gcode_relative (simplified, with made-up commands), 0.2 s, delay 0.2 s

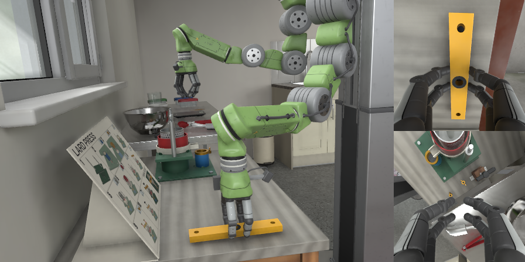R 552 -199 285, 0 -1 -100, 91 -41 0, 15, tips 18 -15 146, 18 16 146, -18 16 147, -18 -16 147. L 406 480 19, 0 -1 -100, -12 99 -1, 27, tips 18 21 146, 18 -22 146, -18 -22 146, -18 21 146. Base. Camera 445 1137 399, 6 -98 -21, -100 -4 -7

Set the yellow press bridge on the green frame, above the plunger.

T1 G91 G1 X-0.3 Y-0.7 Z0.0 A0.0 B0.0 C0.0 S15.4
T2 G91 G1 X13.8 Y-39.4 Z26.4 A-0.2 B0.2 C-7.3 S12.0
